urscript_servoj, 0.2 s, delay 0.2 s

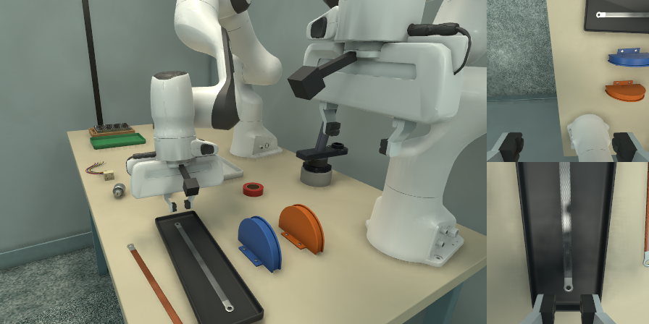R joints 28 37 19 111 -11 28 -36, 493 109 74, 0 14 -99, 100 -3 0, 22. L joints -20 -42 4 160 3 62 -19, 363 451 308, 0 0 -100, 0 -100 0, 80. Camera 676 716 404, -46 -82 -34, -88 48 3
servoj([0.4904, 0.6449, 0.3230, 1.9406, -0.1993, 0.4937, -0.6237]) # right
rq_move(185) # right
servoj([-0.3570, -0.7281, 0.0623, 2.7937, 0.0472, 1.0759, -0.3323]) # left
rq_move(0) # left

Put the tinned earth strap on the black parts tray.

servoj([0.5240, 0.6142, 0.3492, 1.8311, -0.1804, 0.6344, -0.5957]) # right
